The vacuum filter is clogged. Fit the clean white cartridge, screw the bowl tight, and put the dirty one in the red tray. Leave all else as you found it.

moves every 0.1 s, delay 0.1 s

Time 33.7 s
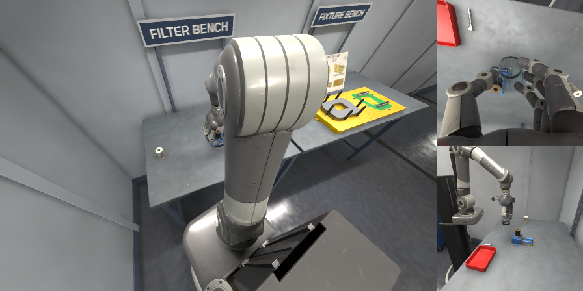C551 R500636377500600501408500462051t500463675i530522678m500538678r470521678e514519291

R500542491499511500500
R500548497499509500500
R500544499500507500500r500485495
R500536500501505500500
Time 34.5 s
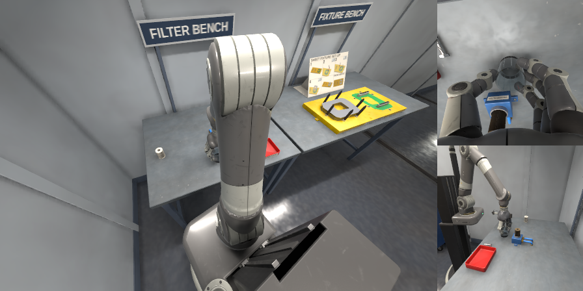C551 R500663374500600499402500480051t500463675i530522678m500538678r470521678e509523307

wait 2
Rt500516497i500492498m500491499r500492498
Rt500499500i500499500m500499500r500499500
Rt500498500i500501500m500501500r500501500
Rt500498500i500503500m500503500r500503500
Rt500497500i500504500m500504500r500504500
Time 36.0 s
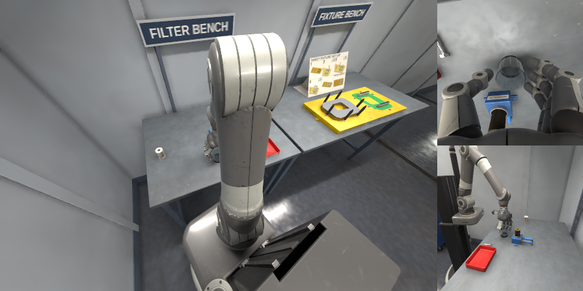C551 R500659374499600501402499480064t500456676i530541678m500544678r470540678e511521300

R500454501504501500500t500504500m500495500
R500459507505501501500t500507499r500497499
R501469515507501501500t500503500r500499500
R501481526510502501500t500506499i500496499m500496499r500496499
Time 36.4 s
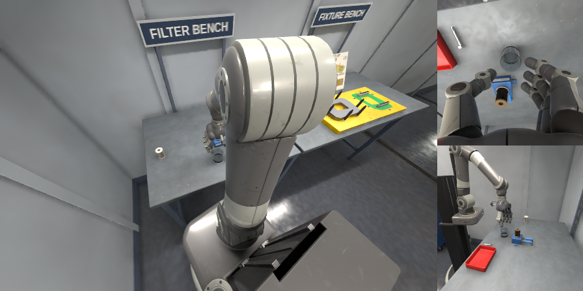C551 R500641376498600510402500481053t500461675i530537678m500538678r470536678e515519287

R500490536512503502500t500499501i500500501m500499500r500501501
R500496544514503503500i500501500
R501501547515502503500
R501506540513502502500t500499500
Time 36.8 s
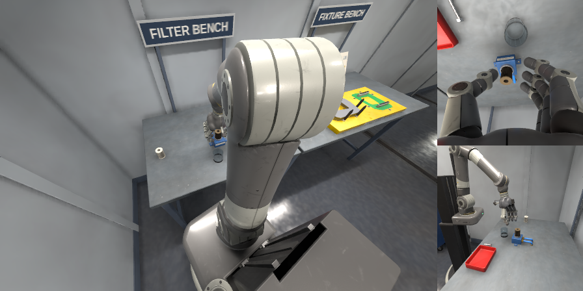C551 R500637393496596528401500485051t500462676i530536678m500536678r470536678e514519291

R500513529510502501500
R500523517507501501500
R500530508504500501500
R500529502
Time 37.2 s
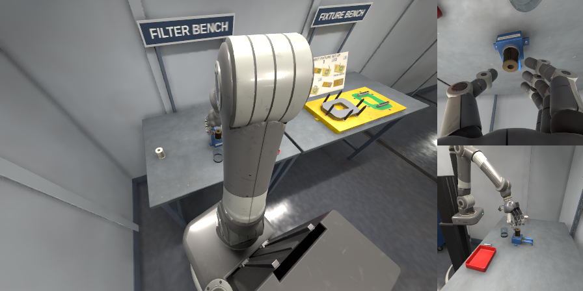C551 R500643404495592539401500487051t500461676i530537678m500536678r470536678e512520298

R500523500
R500513499501500500500
hold
hold
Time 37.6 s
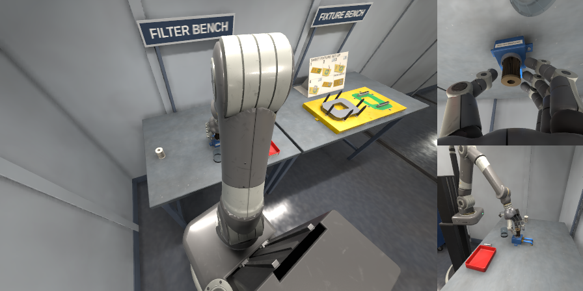C551 R500652404495591540401500487052t500461676i530537678m500536678r470536678e511522304

hold
Rt500504500i500496500m500496500r500495500
Rt500511500i500489500m500489500r500489500
Rt500503500i500499500m500499500r500498500
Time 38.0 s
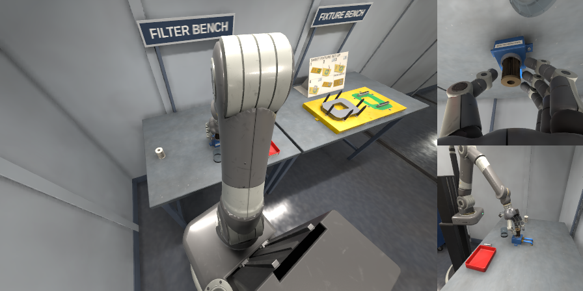C551 R500652405495591540401500487045t500464676i530533678m500533678r470532679e511522304

Rt500502500i500498500m500498500r500497500
Rt500501500i500499500m500499500r500499500
Rt500504499m500496499r500496499
Rt500507498i500495499m500495499r500495499
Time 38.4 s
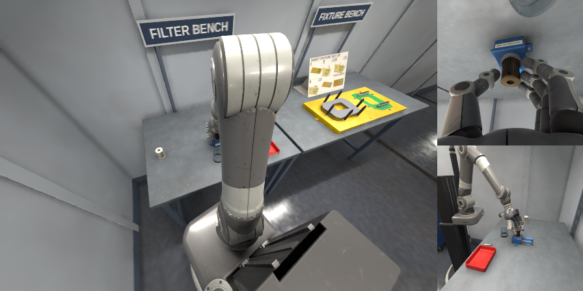C551 R500652405495591540401500487039t500468676i530530678m500530678r470529678e511522304

Rt500505500i500495500m500499500
Rt500501500i500499500m500499500r500499500
Rt500503500i500499500m500497500r500499500
R500498500t500503499m500496499
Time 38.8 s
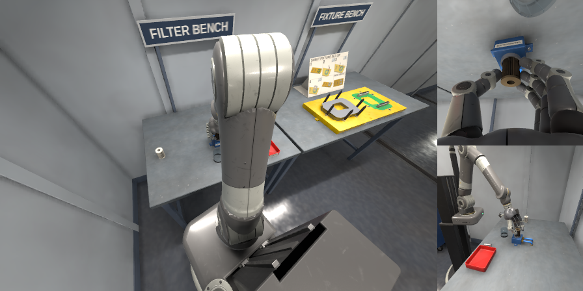C551 R500652405495591540401500487036t500471675i530527678m500530678r470526678e511522304

R500487500t500505499i500498500m500494499r500497500
R500475500
R505472498500501500500
R511477497499503500500i500499500m500494499r500498500
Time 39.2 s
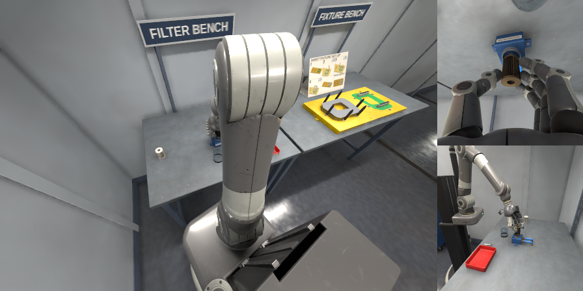C551 R501644404495591541401500488035t500472675i530526678m500530678r470524678e512520298

R521486496499505500500t500504499m500493499
R532494493499507500500i500499500
R541498490499510500500
R547499489499512500500
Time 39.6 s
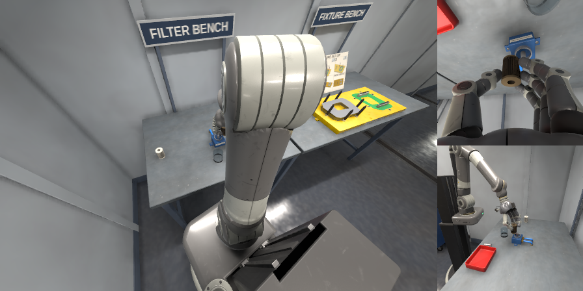C551 R514640401499592540400499499034t500472675i530525678m500530679r470522678e515519293

R549501488499512500500
R550501488500512499500
R550503488500512499500
R549506488500512499500
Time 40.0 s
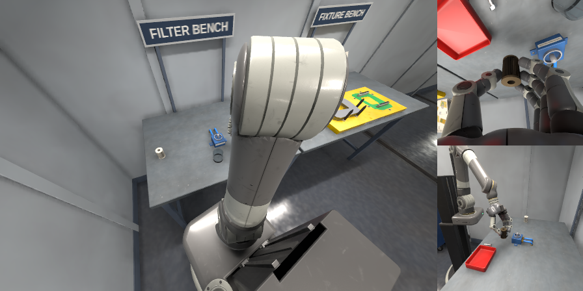C551 R536640396506592539401499517034t500472675i530525678m500530679r470522678e517519290

R549510489500513499500
R548512489500513500500
R546514489500511500500
R544515489500510499500
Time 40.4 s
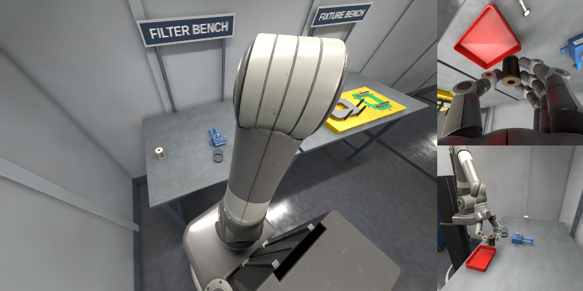C551 R557645391513592537406499534034t500472675i530525678m500530679r470522678e519520294

R535512491501509499500
R524508494501507499500
R513504497
hold
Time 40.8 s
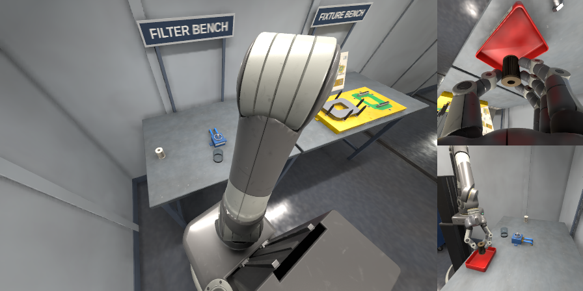C551 R569649388517591537410499544034t500472675i530525678m500530679r470522678e521520298

R500500500
hold
R500502500
R500510500
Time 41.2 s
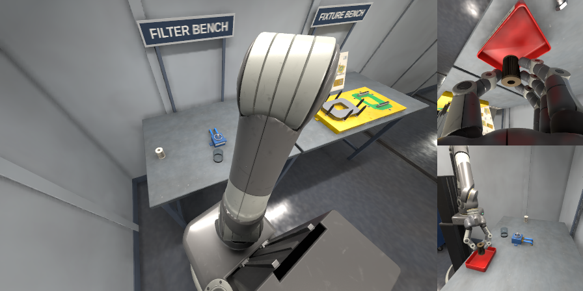C551 R569650388518591537410500544034t500472675i530525678m500530679r470522678e521521298

R500520500i500499500m500492498
R500525500
R500524500
R500518499
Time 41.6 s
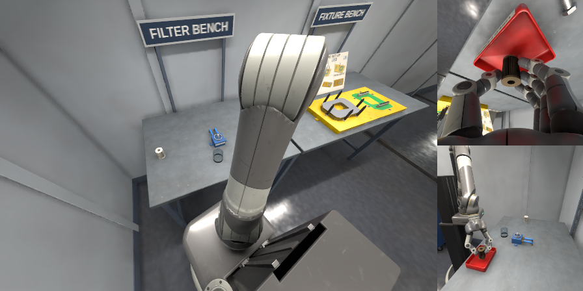C551 R569659388517591536410500544034t500472675i530524678m500530679r470522678e523523306

R500512499
R500506499
hold
hold
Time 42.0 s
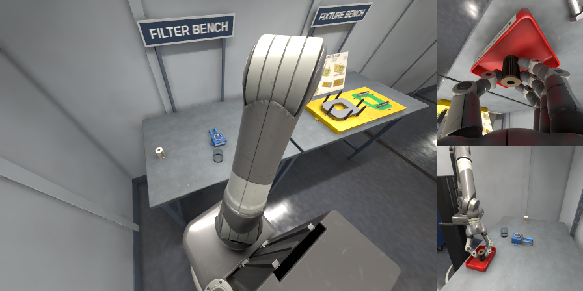C551 R569663388518591537410500544034t500472675i530524678m500529678r470522678e524523308

hold
Rt500502500m500496499
Rt500501500m500499500
Rt500498500i500502500m500502500r500502500
Rt500497500i500503500m500503500r500503500
Rt500496500i500505500m500504500r500505500
Rt500492500i500510500m500507500r500511500
Rt500484500i500517500m500514499r500519500
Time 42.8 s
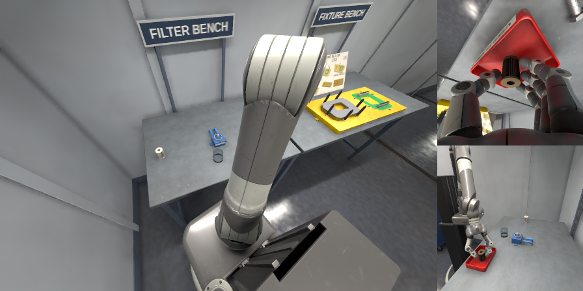C551 R569663388517591537410500544043t500467676i530529678m500534679r470527678e524523308

Rt500486500i500516500m500511499r500517500
R500491500
R500478500m500502500
R498468500
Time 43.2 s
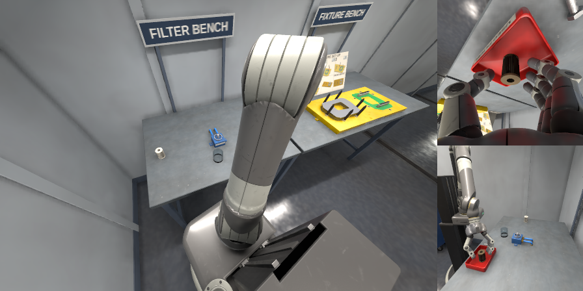C551 R569658388517591537410500543067t500454676i530544678m500545678r470544678e522522305

R496463500500499500500
R490467500499498500500
R482477499498496500500
R469488498498493500500
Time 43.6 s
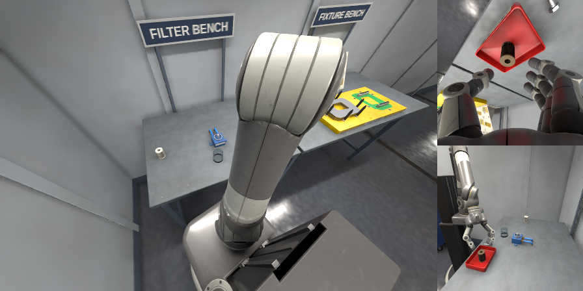C551 R564645388516592537408500540068t500454676i530544678m500545678r470544678e520520293

R457495497497490500500
R451498497497488500500
R448500497498488501500
R448501496498488501500
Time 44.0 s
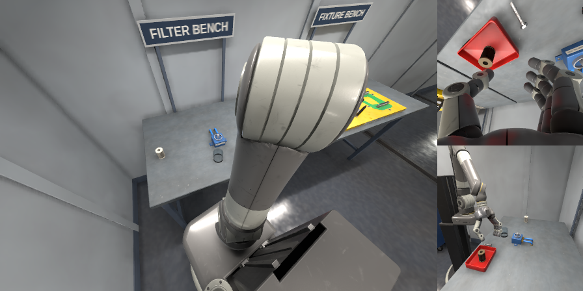C551 R544643386510593536403501524068t500454676i530544678m500545678r470544678e518519285

R448500496498487501500
R447500497498487501500
R447500497498487501500
R448500496499487501500
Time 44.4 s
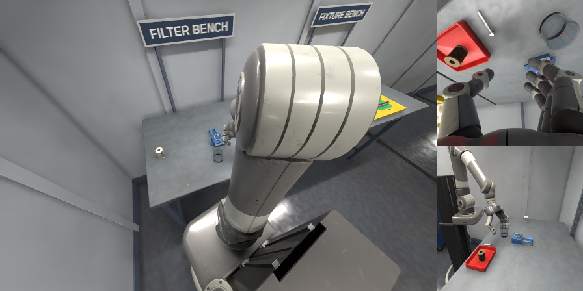C551 R520643385503594534400502505068t500454676i530544678m500545678r470544678e517519282

R448500496499488501500
R448500496499488501500
R448500497499487502500
R448500496500487502500
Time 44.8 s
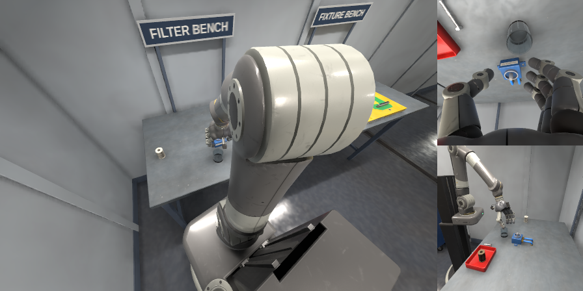C551 R497643383496594533401501486068t500454676i530544678m500545678r470544678e516519283

R448500496500487502500
R448500497500487502500
R448500497500487501500
R448501496501487501500
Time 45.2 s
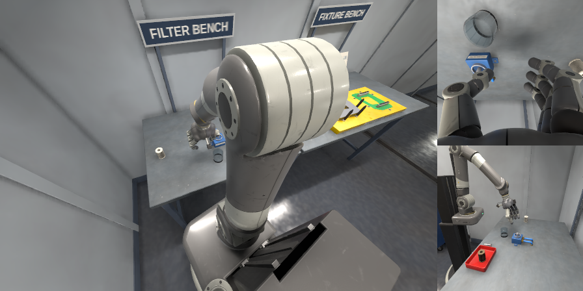C551 R474644381489594532405500468068t500454676i530544678m500545678r470544678e513519287

R448502495501487502500
R448503495501488502500
R448504495501488502500
R449505494502487502500
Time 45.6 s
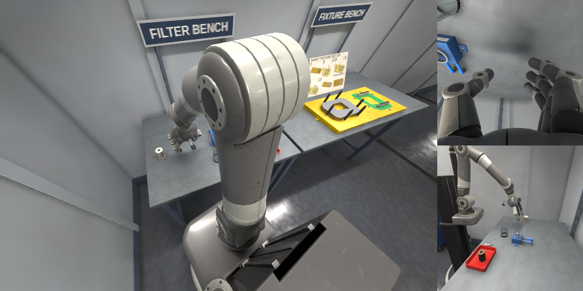C551 R451645379482594530413499451068t500454676i530544678m500545678r470544678e507520293

R449506493502487502500
R450505493502487502500
R451506493502488502500
R457505494503489502500
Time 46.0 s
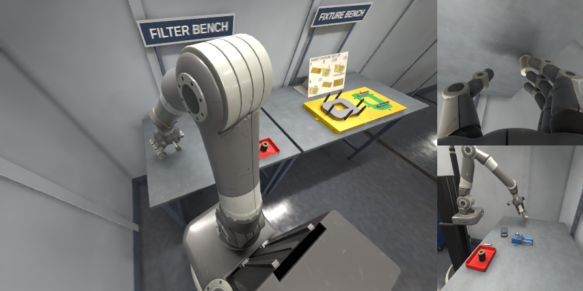C551 R428647376474592529424499435068t500454676i530544678m500545678r470544678e499522300

R468503496502492502500
R481501498501495501500
R493501499
hold
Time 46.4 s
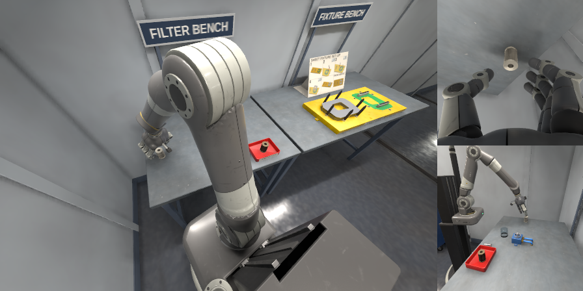C551 R419648375471592528430500429068t500454676i530544678m500545678r470544678e496524303

hold
hold
hold
R498510502t500505500i500495500m500495500r500495500
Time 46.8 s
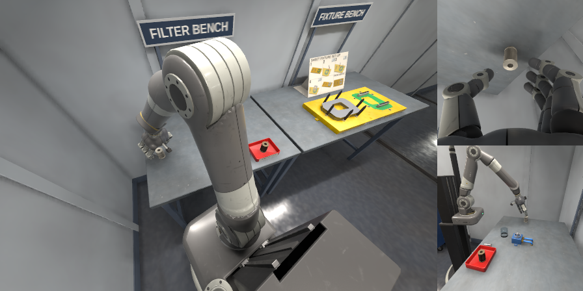C551 R419648375471591528430500429068t500454676i530544678m500545678r470544678e496524303

R496520504t500512500i500488500m500488500r500488500
R495527506t500512500m500488500
R495528506t500512500i500488500m500488500r500488500
R496523504t500504500i500498500m500498500r500499500
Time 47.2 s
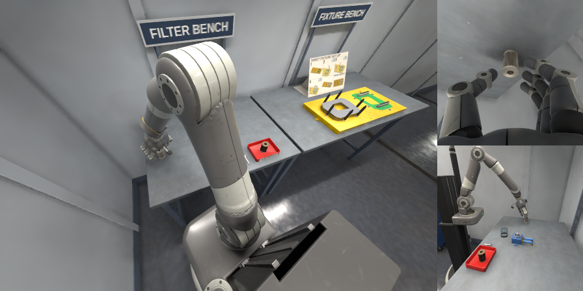C551 R417659377471592528430500429045t500464676i530533678m500533678r470533678e490527310

R497516503t500504499i500499500m500498499r500499500
R499508501501500501500t500503500i500498500m500497500r500497500
Rt500505500i500496500m500495500
Ri500496500r500496500
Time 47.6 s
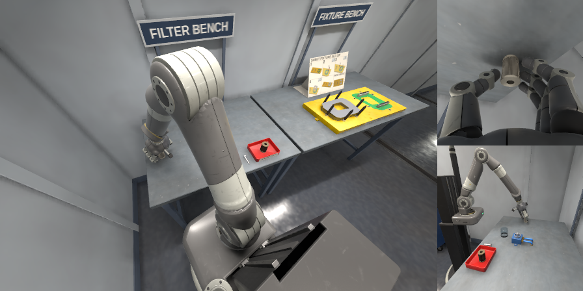C551 R416663378470591529430500429038t500469676i530530678m500530678r470529678e487529312

Rt500499500i500496500m500500501r500496500
Rt500502499i500501500m500499499r500501500
Rt500504499i500499500m500497499r500499500
Rt500506499m500496499
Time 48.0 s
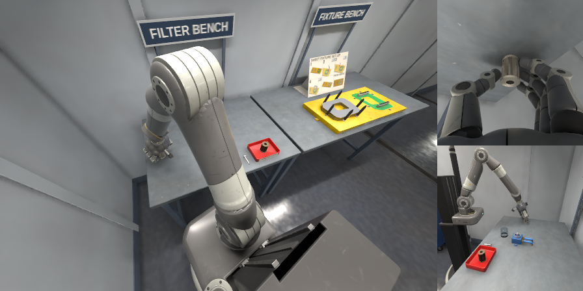C551 R416663378470591529430500429037t500470676i530528678m500530678r470528678e487529312

Rm500496499
Rt500505499i500498500m500495499r500498500
Rm500494499
R500498501m500493499
R503486501r500499500
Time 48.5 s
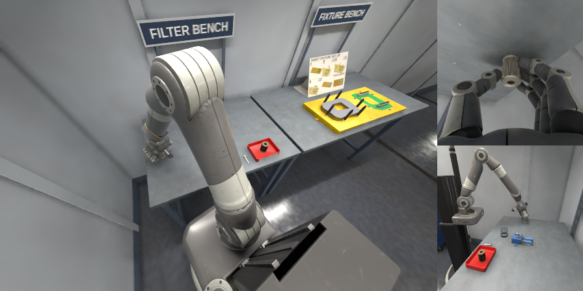C551 R416663378470591529430500429035t500471675i530526678m500530678r470526678e487529312

R506472502t500505499i500499500
R510460503
R513457504499501500500
R520464506499503499500
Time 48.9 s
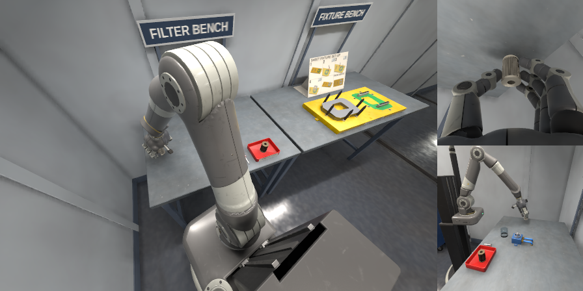C551 R419650379470591529430500429035t500472675i530525678m500530679r470525678e497524305

R527475509499505499500
R537487512499508499500i500499500m500492498r500499500
R546496515499511499500
R550500516499513499500
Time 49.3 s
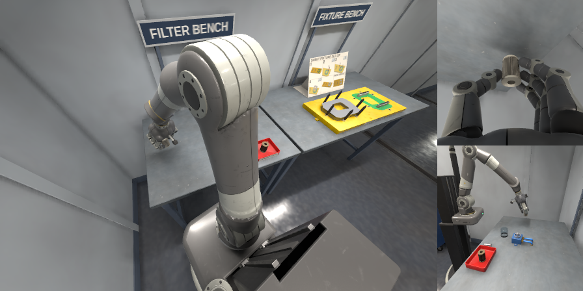C551 R431641383473592530425500434035t500472675i530525678m500530679r470525678e502522300

R551501517499513499500
R552502517500513499500
R552502516500513499500
R551501516500512500500
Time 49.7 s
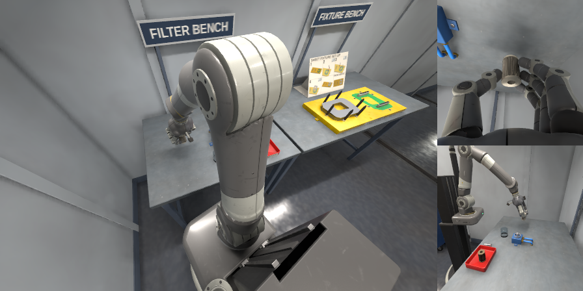C551 R456642390481592534412500452035t500472676i530524678m500530679r470524678e508520296

R552501516500512500500
R552502517500513499500
R551501517501513499500
R551501516501513500500
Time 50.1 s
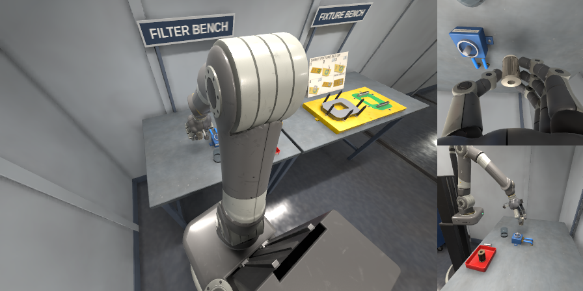C551 R476642397487592537405499467035t500472676i530524678m500530679r470524678e510520296

R549501515501512500500
R539501512501510500500
R527501509501507499500
R515500505
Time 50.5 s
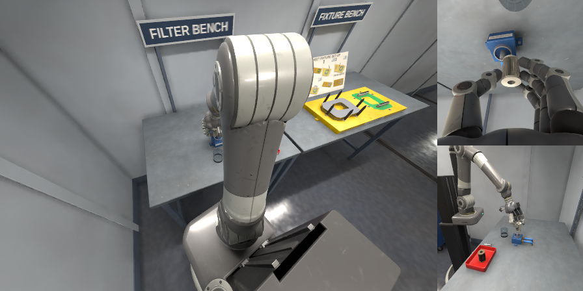C551 R496643403493592540401499484035t500472676i530524678m500530679r470524678e512520297

hold
hold
hold
hold
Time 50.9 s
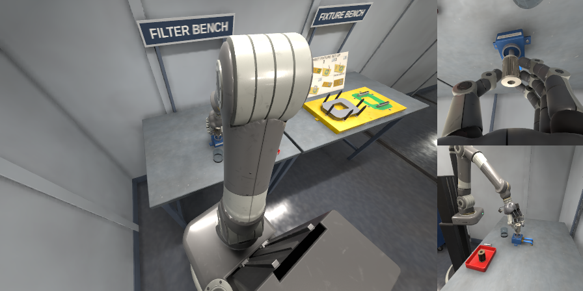C551 R500643405495591540401500487035t500472676i530524678m500530679r470524678e513520298

R499507500
R499513499
R499516500
R500515500
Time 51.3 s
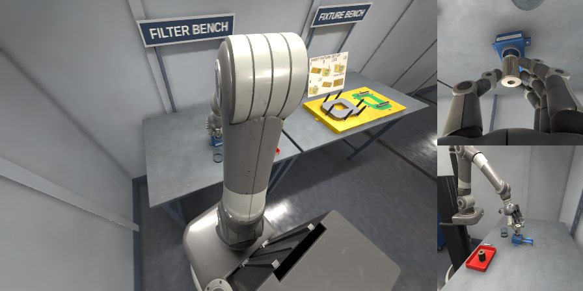C551 R500645404495591540401500487035t500472676i530524678m500530679r470524678e512521300

R501515499
R501514499
R501509500
hold
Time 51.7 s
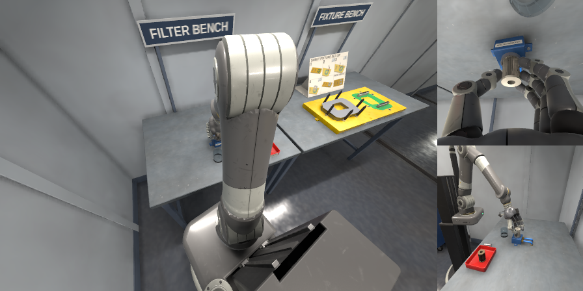C551 R500652404495591540401500487034t500472676i530524678m500530679r470524678e511522304

hold
R500501500
Rt500503500m500494499
Rt500501500m500498500
Rt500499500i500501500m500501500r500501500
Rt500498500i500503500m500502500r500503500
Rt500497500i500504500m500503500r500504500
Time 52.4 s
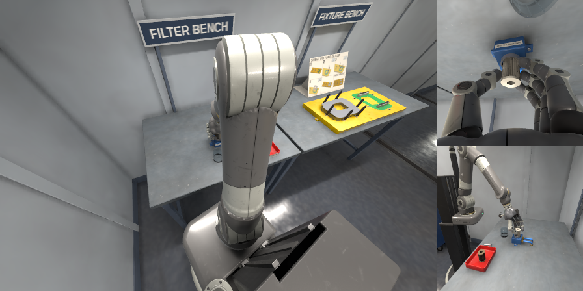C551 R500653404495591540401500487037t500470676i530525678m500531679r470525678e511522305

Rt500496500i500505500m500504500r500505500
Rt500488499i500513500m500511499r500513500
Rt500481500i500520500m500518499r500520500
Rt500478500i500523500m500519499r500523500
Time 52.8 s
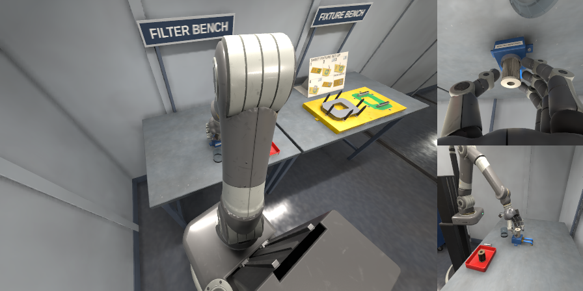C551 R500653404495591540401500487057t500461676i530537678m500541678r470537678e511522305

R500491500500499500500m500512500
R500478500500497499500i500509500m500506500r500509500
R500470498500495497500
R500470494498492496500
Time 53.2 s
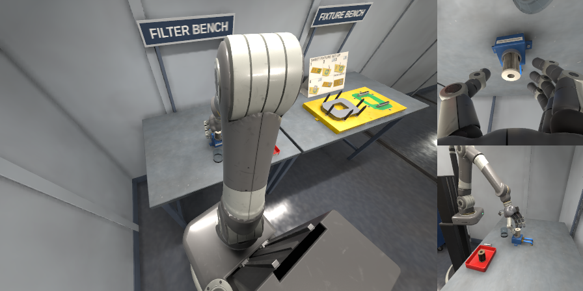C551 R500645404495591540402502483084t500445676i530553678m500553678r470553678e512521299

R500477488495488495500
R500486480492484493500
R500495470489479491500
R499500461485473490500
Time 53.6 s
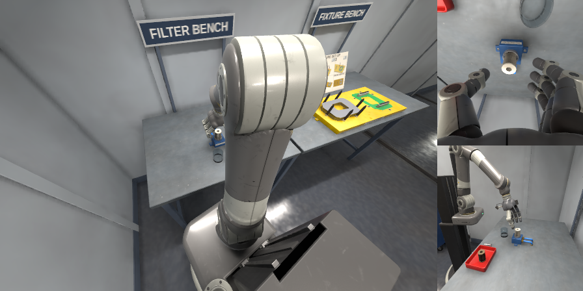C551 R500638395496596529409509459085t500445676i530553678m500553678r470553678e514519292

R499507457483470491500
R499516458483470493500
R499521466486475496500
R499521476489483498500
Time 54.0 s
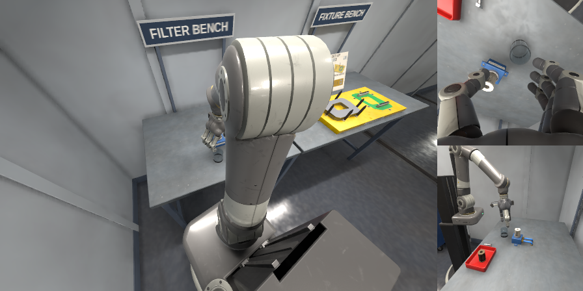C551 R500642379499600508433505426085t500445676i530553678m500553678r470553678e514519291

R500515486493490499500
R500507494497496499500
hold
hold
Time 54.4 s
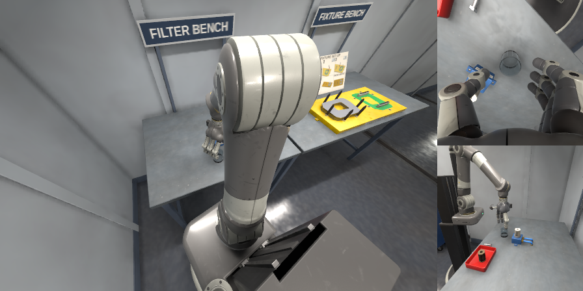C551 R500647374500600500443500418085t500445676i530553678m500553678r470553678e513520295

R500502501t500501500i500499500m500499500r500499500
R500511500t500505500i500495500m500495500r500495500
R500521500
R500528501t500505500i500495500m500495500r500495500
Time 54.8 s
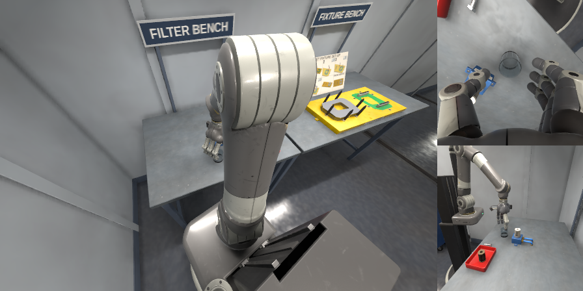C551 R500652374500600500443500418079t500448676i530550678m500550678r470550678e512520298

R500529501t500505500i500495500m500495500r500495500
R500524500t500505500i500495500m500495500r500495500
R500517499t500505500i500495500m500495500r500495500
R500509500t500505500i500495500m500495500r500495500
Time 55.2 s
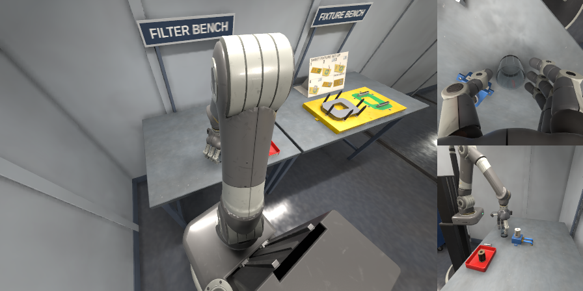C551 R500663374500600500443500418069t500453676i530545678m500545678r470545678e511522306

Rt500505500i500495500m500495500r500495500
Rt500505500i500495500m500495500r500495500
Rt500505500i500495500m500495500r500495500
Rt500505500i500495500m500495500r500495500
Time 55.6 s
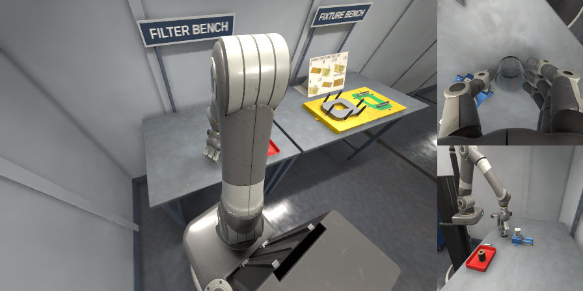C551 R500663374500600500443500418058t500458676i530539678m500539678r470539678e511523307

Rt500505500i500495500m500495500r500495500
Rt500505500i500495500m500495500r500495500
Rt500500499i500495500m500500499r500495500
Ri500495500r500495500
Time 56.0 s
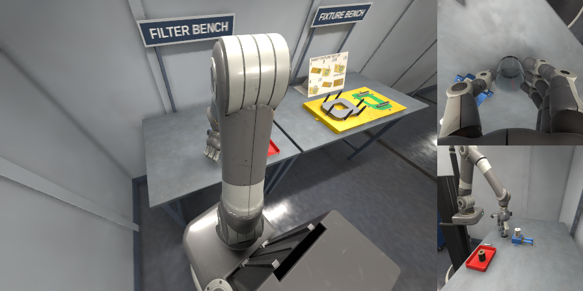C551 R500663374500600500443500418053t500460676i530533678m500537679r470533678e511523306

Ri500495500r500495500
Ri500495500r500495500
Ri500495500m500500501r500495500
Ri500495500r500495500
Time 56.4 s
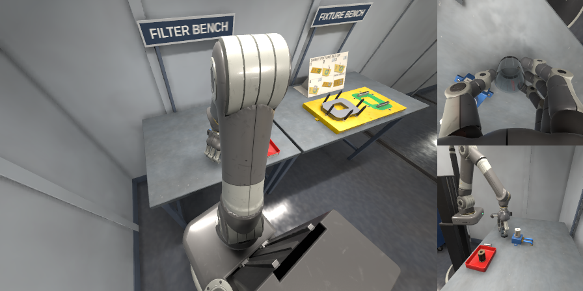C551 R500663374500600500443500418055t500460675i530528678m500538678r470528678e511523306

Rt500499500i500495500r500495500
Ri500495500r500495500
Ri500495500r500495500
Ri500495500r500495500
